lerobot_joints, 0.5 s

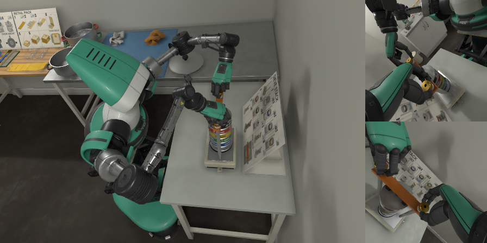R joints 135 37 -88 112 87 -82 64, 494 -28 329, -1 1 -100, 97 23 0, 23, tips 15 28 124, 24 66 125, 6 66 125, -10 41 58, -21 40 52. L joints 119 49 -78 89 132 -93 -56, 487 145 325, 0 -1 -100, 26 96 -1, 22, tips 15 -28 124, 24 -64 125, 6 -67 125, -10 -41 57, -21 -41 52. Torso joints 145. Base. Camera 593 -655 1113, -23 60 -76, 97 17 -16
{"right_j1.pos": 135.0, "right_j2.pos": 37.4, "right_j3.pos": -88.4, "right_j4.pos": 111.6, "right_j5.pos": 87.2, "right_j6.pos": -82.0, "right_j7.pos": 63.5, "right_grip.pos": 24, "right_thumb_x.pos": 14.6, "right_thumb_y.pos": 27.7, "right_thumb_z.pos": 124.1, "right_index_x.pos": 24.3, "right_index_y.pos": 65.9, "right_index_z.pos": 125.1, "right_middle_x.pos": 6.1, "right_middle_y.pos": 66.1, "right_middle_z.pos": 124.8, "right_ring_x.pos": -9.6, "right_ring_y.pos": 40.7, "right_ring_z.pos": 57.5, "right_little_x.pos": -21.4, "right_little_y.pos": 40.4, "right_little_z.pos": 51.9, "left_j1.pos": 119.0, "left_j2.pos": 49.5, "left_j3.pos": -78.0, "left_j4.pos": 89.0, "left_j5.pos": 132.2, "left_j6.pos": -92.8, "left_j7.pos": -55.5, "left_grip.pos": 23, "left_thumb_x.pos": 15.4, "left_thumb_y.pos": -28.4, "left_thumb_z.pos": 123.8, "left_index_x.pos": 24.0, "left_index_y.pos": -64.4, "left_index_z.pos": 125.3, "left_middle_x.pos": 5.8, "left_middle_y.pos": -66.8, "left_middle_z.pos": 125.2, "left_ring_x.pos": -9.6, "left_ring_y.pos": -41.2, "left_ring_z.pos": 56.9, "left_little_x.pos": -21.5, "left_little_y.pos": -40.9, "left_little_z.pos": 51.9, "t1.pos": 145.4, "forward.pos": 0.0, "left.pos": 0.0, "turn_left.pos": 0.0}

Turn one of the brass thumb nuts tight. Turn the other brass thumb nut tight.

{"right_j1.pos": 136.3, "right_j2.pos": 35.3, "right_j3.pos": -89.2, "right_j4.pos": 110.9, "right_j5.pos": 86.5, "right_j6.pos": -85.3, "right_j7.pos": 70.1, "right_grip.pos": 26, "right_thumb_x.pos": 15.2, "right_thumb_y.pos": 26.4, "right_thumb_z.pos": 124.3, "right_index_x.pos": 24.2, "right_index_y.pos": 66.7, "right_index_z.pos": 124.9, "right_middle_x.pos": 6.2, "right_middle_y.pos": 67.8, "right_middle_z.pos": 125.0, "right_ring_x.pos": -9.2, "right_ring_y.pos": 40.3, "right_ring_z.pos": 57.9, "right_little_x.pos": -21.1, "right_little_y.pos": 40.4, "right_little_z.pos": 52.3, "left_j1.pos": 119.2, "left_j2.pos": 46.9, "left_j3.pos": -78.3, "left_j4.pos": 85.8, "left_j5.pos": 133.9, "left_j6.pos": -96.8, "left_j7.pos": -61.0, "left_grip.pos": 25, "left_thumb_x.pos": 15.4, "left_thumb_y.pos": -27.0, "left_thumb_z.pos": 123.1, "left_index_x.pos": 23.7, "left_index_y.pos": -65.9, "left_index_z.pos": 125.0, "left_middle_x.pos": 5.8, "left_middle_y.pos": -68.2, "left_middle_z.pos": 124.9, "left_ring_x.pos": -9.5, "left_ring_y.pos": -40.7, "left_ring_z.pos": 57.3, "left_little_x.pos": -21.1, "left_little_y.pos": -40.9, "left_little_z.pos": 51.9, "t1.pos": 144.7, "forward.pos": 0.0, "left.pos": 0.0, "turn_left.pos": 0.0}
